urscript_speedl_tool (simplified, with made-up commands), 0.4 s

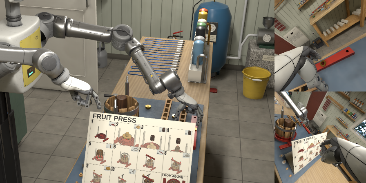R -182 740 1317, 0 100 0, 97 0 25, 0, tips 27 85 102, 31 118 131, 5 43 69, -11 41 63. L 265 1034 1757, -8 100 0, -100 -8 4, 88, tips 10 0 134, 25 -103 136, 7 -105 135, -10 -43 71. Base. Camera 1110, 1 45 89, 100 -2 0

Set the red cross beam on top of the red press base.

right: speedl(in_tool([0.000, 0.000, 0.000, 0.00, 0.00, 0.00]), a=5)
right: rq_move(255)
right: set_thumb([0.000, 0.000, 0.000])
right: set_index([0.000, 0.000, 0.000])
right: set_middle([0.000, 0.000, 0.000])
right: set_ring([0.000, 0.000, 0.000])
left: speedl(in_tool([0.007, -0.078, 0.033, 0.16, -0.01, 0.27]), a=5)
left: rq_move(109)
left: set_thumb([0.004, -0.023, 0.001])
left: set_index([0.000, 0.026, 0.000])
left: set_middle([0.000, 0.034, 0.000])
left: set_ring([0.000, 0.000, 0.000])
set_base([0.000, 0.000, 0.000])
